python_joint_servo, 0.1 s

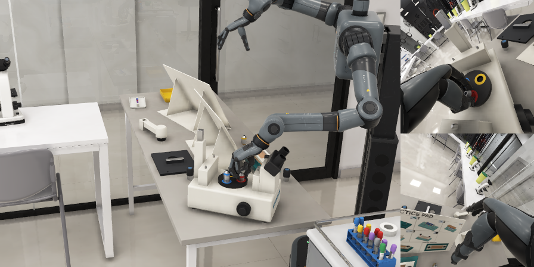R joints 97 38 -66 87 -113 87 -111, 562 67 493, 0 0 -100, 100 0 0, 96, tips 17 -13 122, 29 106 123, 6 107 125, -18 107 121. L joints -17 46 8 98 38 -49 16, 451 554 138, 0 -1 -100, -96 -29 1, 15, tips 18 -32 123, 25 -63 124, 6 -63 124, -13 -41 60. Torso joints 845. Base. Camera 278 2343 1059, 17 -90 -39, -98 -19 2
right.servo_j([1.689, 0.669, -1.158, 1.525, -1.968, 1.515, -1.943])
right.gripper.move(0.096)
right.move_thumb(0.017, -0.013, 0.122)
right.move_index(0.029, 0.106, 0.123)
right.move_middle(0.006, 0.107, 0.125)
right.move_ring(-0.018, 0.107, 0.121)
left.servo_j([-0.302, 0.796, 0.144, 1.715, 0.665, -0.863, 0.281])
left.gripper.move(0.015)
left.move_thumb(0.018, -0.032, 0.123)
left.move_index(0.025, -0.063, 0.124)
left.move_middle(0.006, -0.063, 0.124)
left.move_ring(-0.013, -0.041, 0.060)
torso.move(0.845)
base.move(0.000, 0.000, 0.000)

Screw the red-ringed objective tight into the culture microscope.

right.servo_j([1.687, 0.666, -1.160, 1.520, -1.969, 1.513, -1.945])
left.servo_j([-0.290, 0.969, 0.125, 1.612, 1.211, -0.803, -0.330])
left.gripper.move(0.000)
left.move_thumb(0.017, -0.043, 0.119)
left.move_index(0.025, -0.058, 0.122)
left.move_middle(0.006, -0.057, 0.121)
left.move_ring(-0.013, -0.042, 0.057)
torso.move(0.846)
